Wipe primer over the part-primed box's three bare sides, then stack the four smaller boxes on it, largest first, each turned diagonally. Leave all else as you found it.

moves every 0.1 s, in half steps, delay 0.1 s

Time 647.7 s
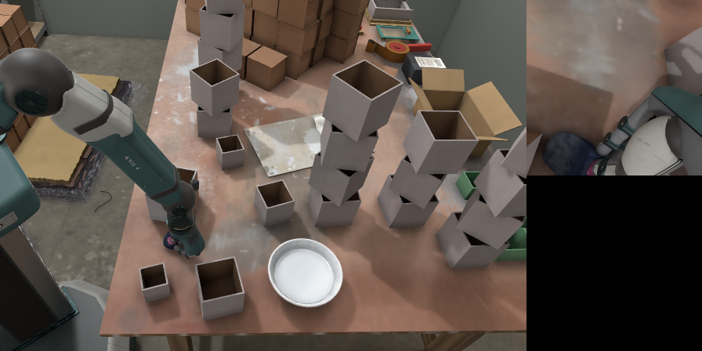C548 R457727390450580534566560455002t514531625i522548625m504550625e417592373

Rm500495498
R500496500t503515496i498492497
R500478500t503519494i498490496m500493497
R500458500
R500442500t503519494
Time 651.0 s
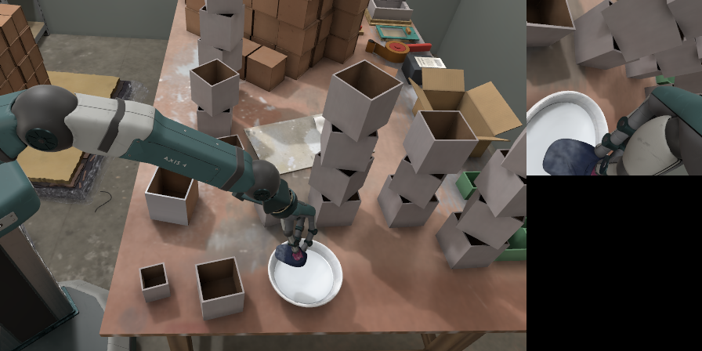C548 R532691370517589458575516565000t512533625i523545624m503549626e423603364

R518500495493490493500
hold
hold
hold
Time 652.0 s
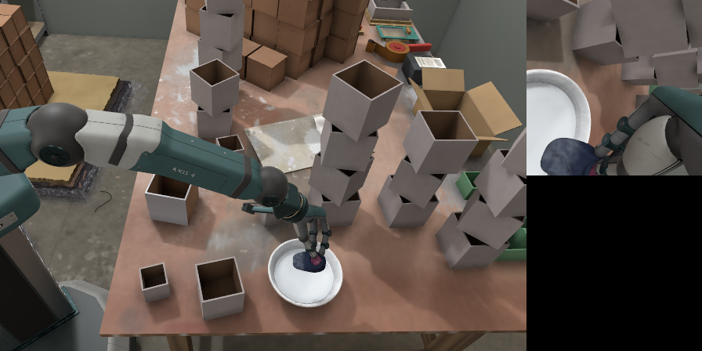C548 R539691368529583453568517571000t512533625i523545624m503549626e425609363

hold
R499532497
R501562496
R501570496
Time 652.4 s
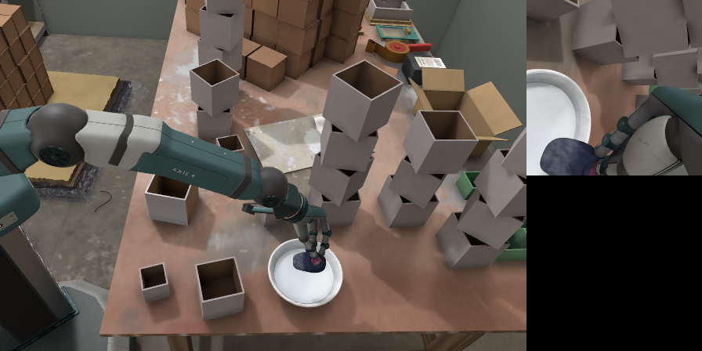C548 R539693368529583453568517571000t512533625i523545624m503549626e425610363

R499562497
R498556499501500498500
R497556501
R500556500
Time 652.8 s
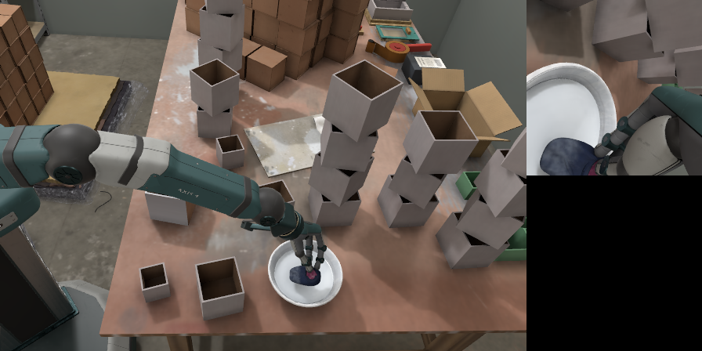C548 R539708367529583453568517571000t512533625i523545624m503549626e427620363

R500550500500500500500
R500530500
R499510502
hold
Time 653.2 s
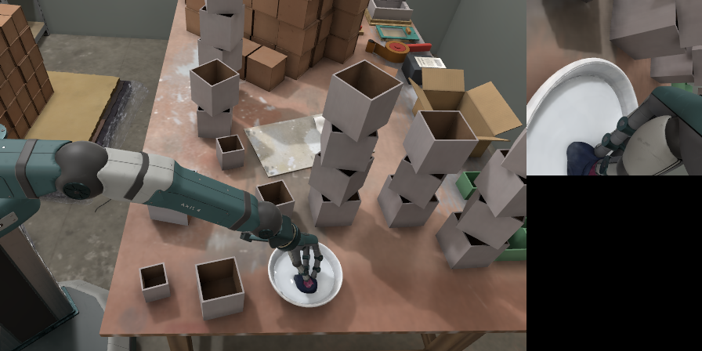C548 R539718367528583453568517571000t512533625i523545624m503549626e428629363

hold
hold
R500496500
R500474500
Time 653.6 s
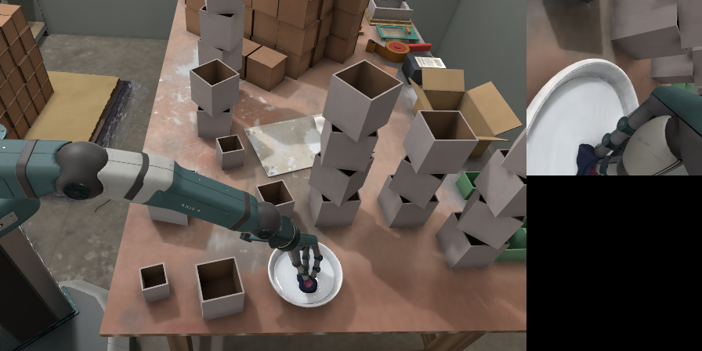C548 R539718368529583453568517571000t512533625i523545624m503549626e428629363

R500452500
R498442499
R498442499
R500442500
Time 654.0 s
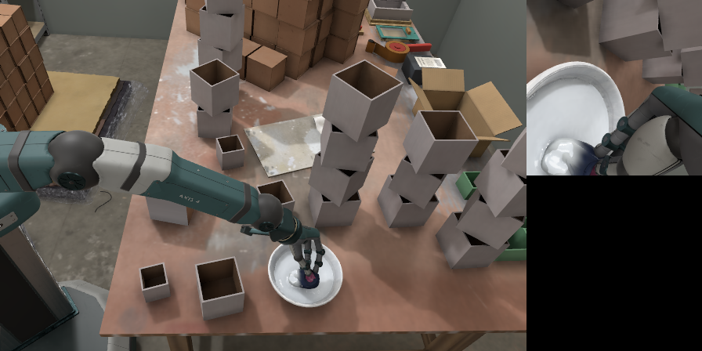C548 R539709368529583453568517571000t512533625i523545624m503549626e427621363

R500440500
R500440500
R501446498
R499466497
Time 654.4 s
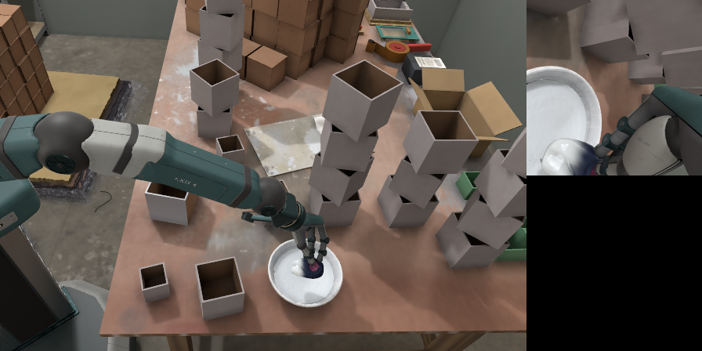C548 R539697368529583453568517571000t512533625i523545624m503549626e426612363

R498488499
hold
hold
hold
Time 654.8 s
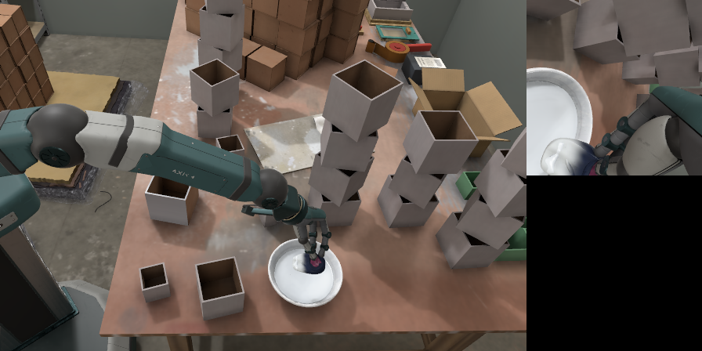C548 R539692368529583453568517571000t512533625i523545624m503549626e425609363

hold
hold
hold
hold
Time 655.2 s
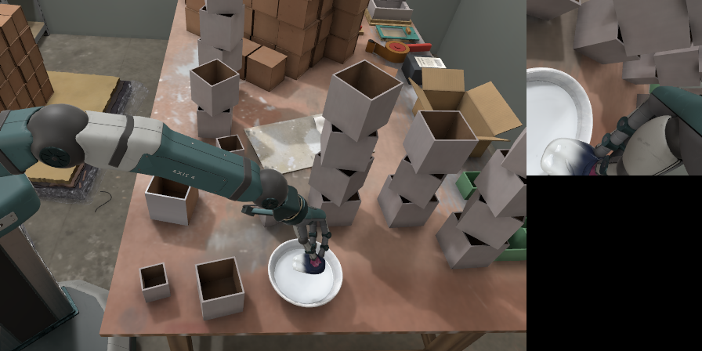C548 R539692368529583453568517571000t512533625i523545624m503549626e425609363

hold
hold
hold
hold
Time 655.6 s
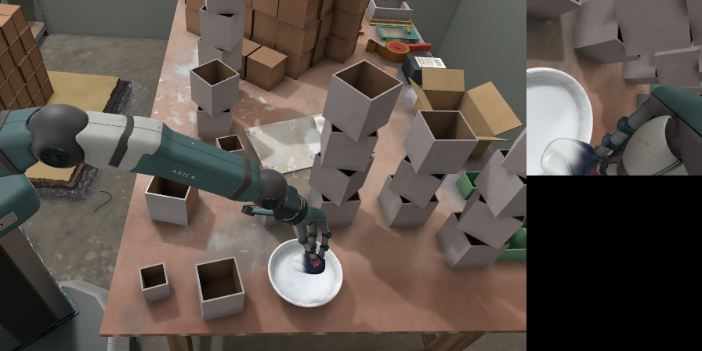C548 R539692368529583453568517571000t512533625i523545624m503549626e425609363

hold
hold
hold
hold
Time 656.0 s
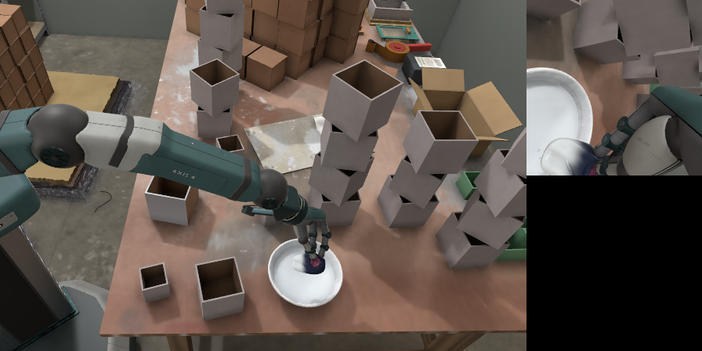C548 R539692368529583453568517571000t512533625i523545624m503549626e425609363

hold
hold
hold
hold
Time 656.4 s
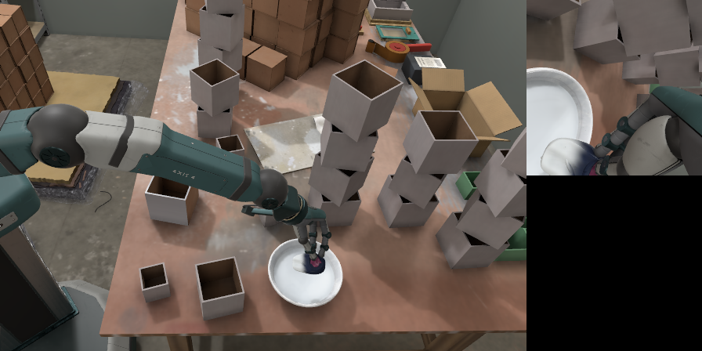C548 R539692368529583453568517571000t512533625i523545624m503549626e425609363

hold
hold
hold
hold
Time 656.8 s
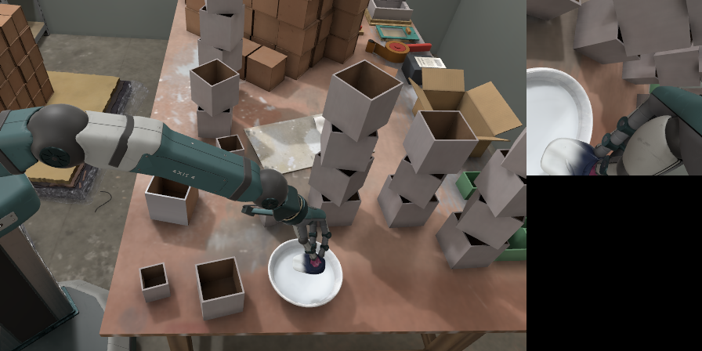C548 R539692368529583453568517571000t512533625i523545624m503549626e425609363

hold
hold
hold
R466496521514516512500
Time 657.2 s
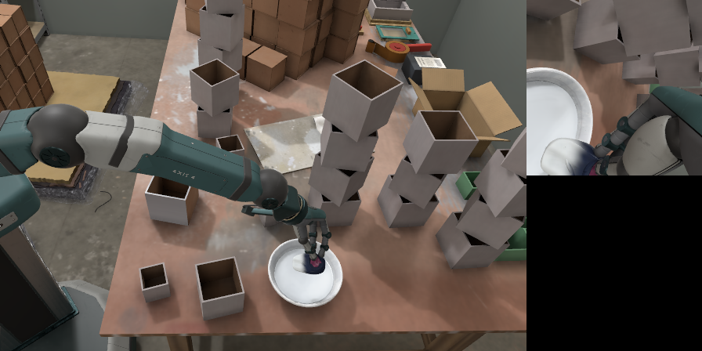C548 R539692368529583453568517571000t512533625i523545624m503549626e425609363

R433492544526532525500
R419488554528538529500
R419490551526540530500
R419492551525542531500
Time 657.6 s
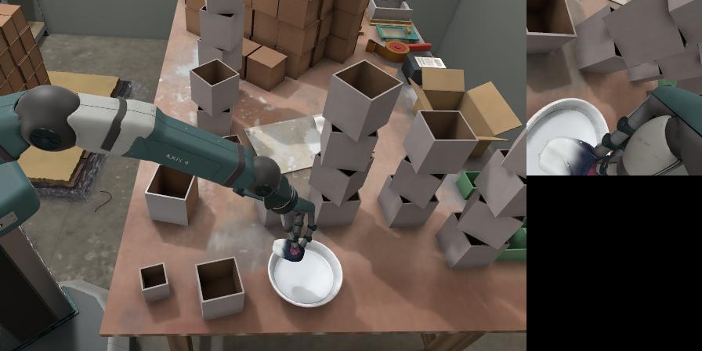C548 R527691375509592462578517560000t512533625i523545624m503549626e422601366

R418492553522542532500
R418492556517542531500
R419494554515544532500
R418496553512544532500
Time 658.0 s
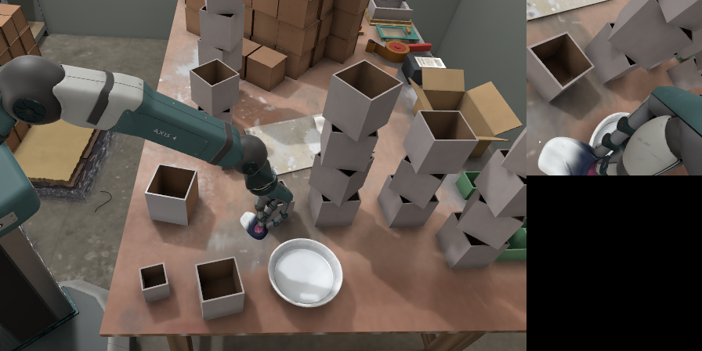C548 R509690387479596479588528538000t512533625i523545624m503549626e418592370

R416496552508544530500
R417494554506544531500
R417494554501544530500
R417496554500544529500
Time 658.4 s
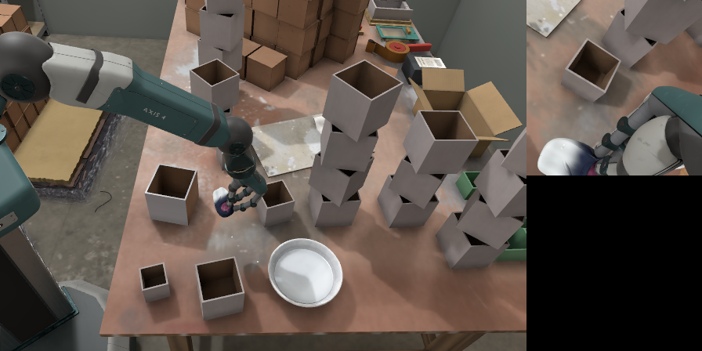C548 R490689399455589497588546511000t512533625i523545624m503549626e414586374

R421496548496540527500
R450496531496526517500
R482498512
hold
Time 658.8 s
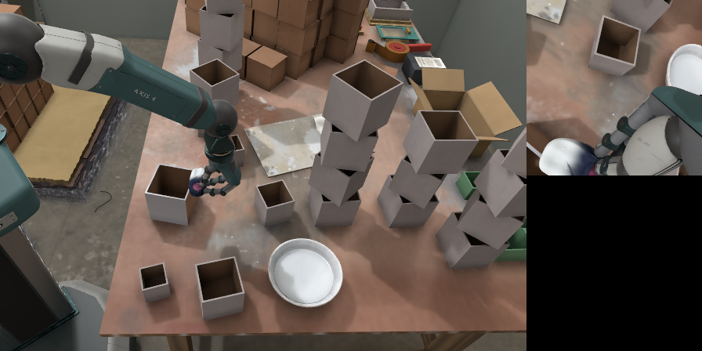C548 R474688409441580510579560487000t512533625i523545624m503549626e410583379

hold
hold
hold
hold
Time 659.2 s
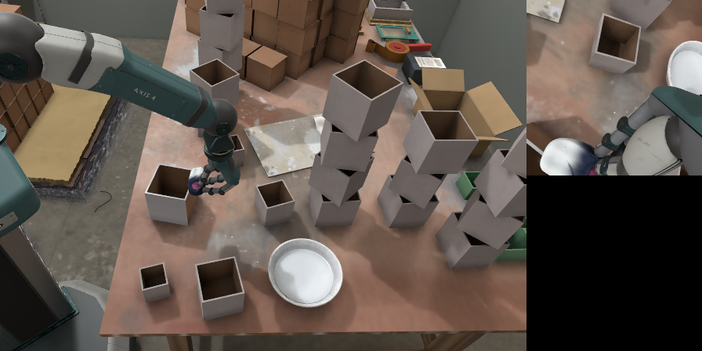C548 R474688409441580510579560487000t512533625i523545624m503549626e410583379

hold
hold
hold
hold
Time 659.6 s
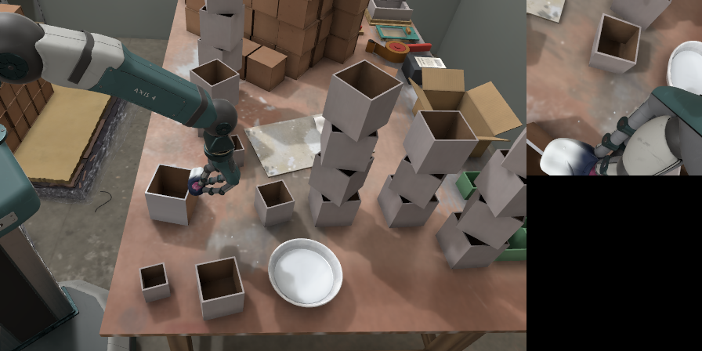C548 R474688409441580510579560487000t512533625i523545624m503549626e410583379

R485534475
R473562457
R474554467
R482534490
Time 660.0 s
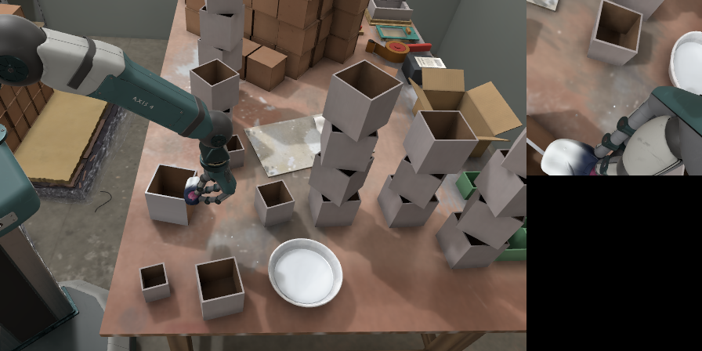C548 R471695405441580510579560487000t512533625i523545624m503549626e411583378

R492536509
R496550517
R499574512
R497594505m502492496
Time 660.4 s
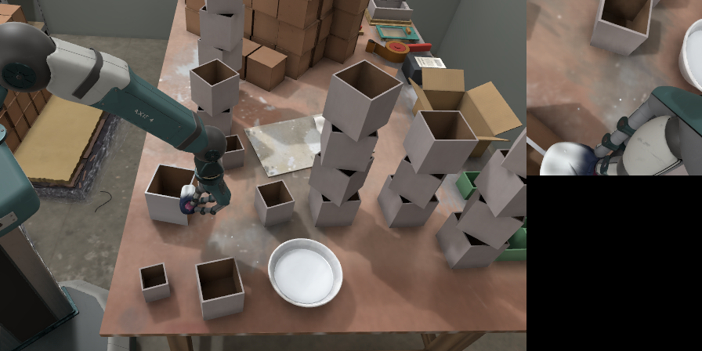C548 R469704405441580510579560487000t512534625i523545624m503549626e413587379

R496602499
R498596506
R503568538
R508536566
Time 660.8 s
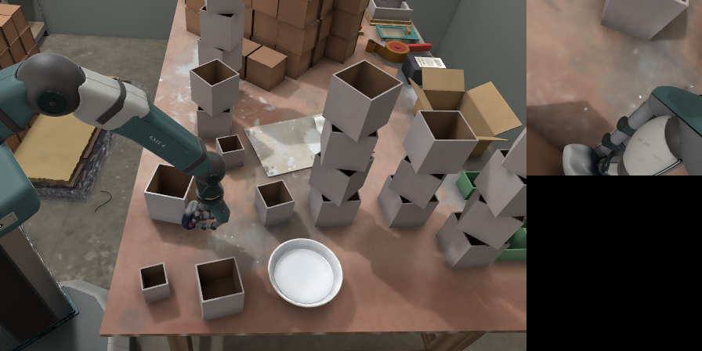C548 R469724406440580510578561487000t511535624i523545624m505550627e419601382

R511514554
R515498520
R517462500
R513428495t505518494
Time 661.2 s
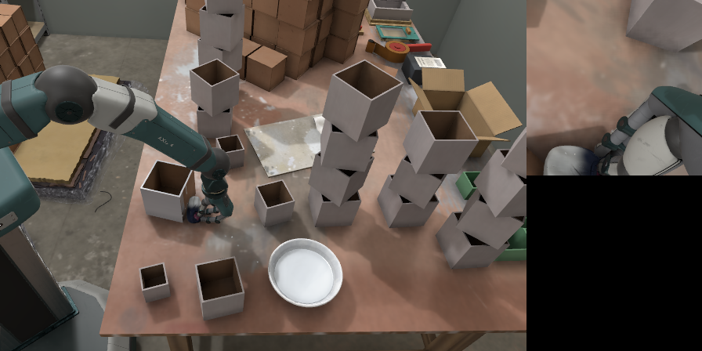C548 R471728416440580510578561487000t511535624i523545624m505549627e419608387

R506410495
R501406496
R492408497
R487414498
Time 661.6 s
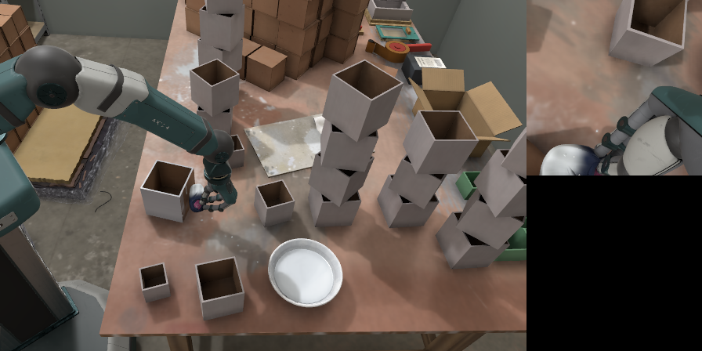C548 R473711415441580510579560487000t511535624i523545624m505549627e416596385

R483444500
R483480503
R490518510
R497546515
